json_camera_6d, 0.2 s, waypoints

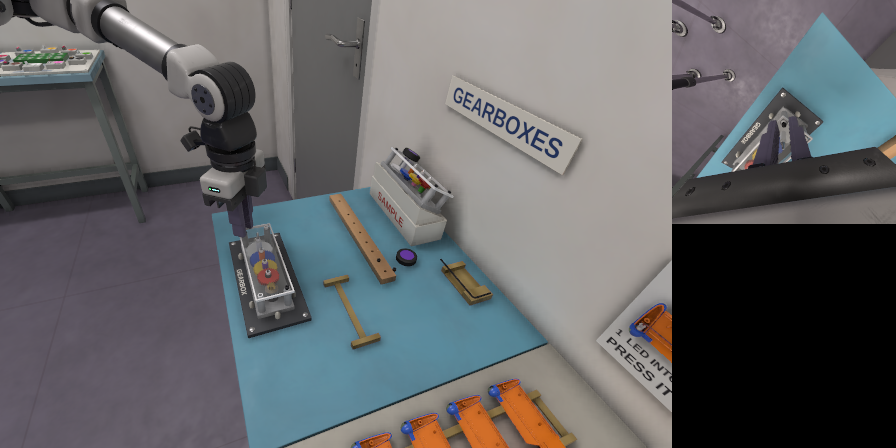R -159 2 587, -5 78 62, 28 -59 76, 15. Base. Camera 444, 5 -78 -63
{"arm": {"position": [-0.159, 0.002, 0.587], "rotation": [-0.958, -0.215, 0.190, 0.282, -0.587, 0.759], "gripper": 0.015}, "base": [0.000, 0.000, 0.000]}

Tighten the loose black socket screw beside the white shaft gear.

{"arm": {"position": [-0.160, 0.001, 0.587], "rotation": [-0.992, 0.034, -0.120, -0.115, -0.625, 0.772], "gripper": 0.015}, "base": [0.000, 0.000, 0.000]}
